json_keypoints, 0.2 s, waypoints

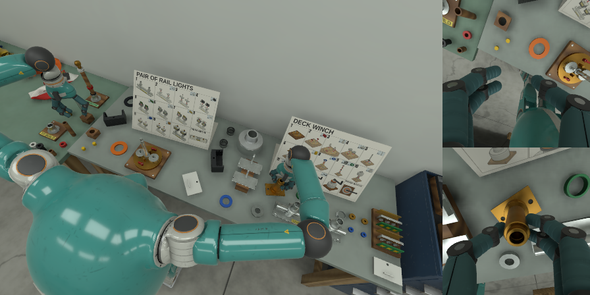R 446 -480 83, 1 -1 -100, -18 -98 1, 23, tips 0 -21 146, 12 20 147, -12 17 147. L 310 378 264, 0 0 -100, 42 -91 0, 40, tips 0 29 145, 12 -28 147, -12 -28 146. Base. Camera -61 -318 954, 54 14 -83, 36 -93 9
{"right": {"points": [444.6, -478.3, 203.4, 450.0, -458.8, 83.2, 442.4, -500.6, 83.6], "thumb": [0.0, -20.8, 145.8], "index": [11.5, 20.5, 146.7], "middle": [-11.5, 17.1, 146.8]}, "left": {"points": [309.8, 378.0, 383.7, 322.5, 350.6, 263.7, 297.2, 404.8, 263.6], "thumb": [0.0, 29.0, 145.5], "index": [11.5, -28.2, 146.7], "middle": [-11.5, -27.7, 146.5]}, "base": [0.0, 0.0, 0.000]}

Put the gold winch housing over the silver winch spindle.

{"right": {"points": [444.5, -478.2, 208.9, 448.5, -466.8, 88.8, 443.8, -492.5, 89.0], "thumb": [0.0, 4.5, 134.9], "index": [11.5, 1.0, 139.6], "middle": [-11.5, 0.3, 139.9]}, "left": {"points": [309.7, 378.4, 383.7, 322.5, 350.9, 263.8, 297.1, 405.2, 263.6], "thumb": [0.0, 29.1, 145.4], "index": [11.5, -28.3, 146.6], "middle": [-11.5, -28.3, 146.4]}, "base": [0.2, 0.0, 0.000]}
